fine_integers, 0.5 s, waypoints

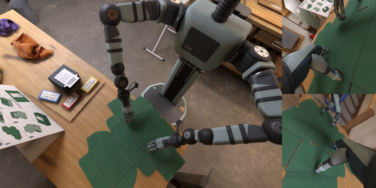R 495 -88 16, 7 9 -99, 54 84 11, 81, tips 15 -9 104, 18 89 104, 3 90 105, -11 90 102. L 522 138 17, 9 -7 -99, -77 62 -11, 81, tips 11 10 103, 18 -89 104, 3 -90 105, -11 -90 102. Base. Camera 710 69 805, -41 -21 -89, -63 77 11
49480,-8845,1628,8729,29745,1628,8060,1493,-865,10372,1774,8901,10426,332,8964,10527,-1054,8993,10217,52207,13769,1673,-13320,27785,-1553,8060,1054,1048,10307,1774,-8901,10426,337,-8951,10525,-1054,-9012,10209,0,0,0

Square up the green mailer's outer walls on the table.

49447,-11641,1084,6874,30235,1698,8060,854,-1115,10284,1776,8896,10428,329,8961,10529,-1056,8988,10219,49134,11551,1118,-14993,26910,-1602,8060,2034,688,10461,1774,-8900,10427,337,-8949,10526,-1056,-9013,10209,8,5,4
